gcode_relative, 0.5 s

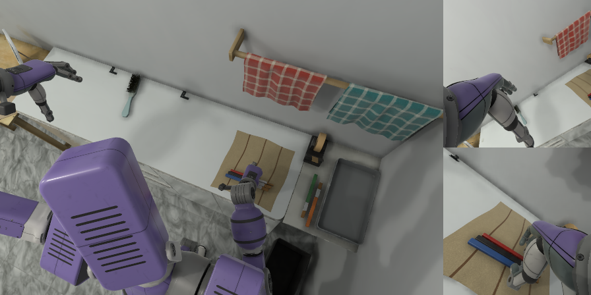R 426 -94 829, 0 0 -100, 100 -1 0, 29, tips 16 16 107, 16 77 108, 6 43 74, -10 40 66. L 309 349 1402, 0 0 -100, -100 0 0, 96, tips 15 12 123, 21 -106 124, 4 -106 125, -13 -107 122. Base. Camera 144 -190 1965, 30 21 -93, 39 -92 -8

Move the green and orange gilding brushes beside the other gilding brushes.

T1 G91 G1 X0.3 Y-2.6 Z7.4 A0.0 B0.0 C0.8 S32.9
T1 M100 (thumb) -0.5 -5.2 5.1
T1 M100 (index) -0.7 5.1 6.3
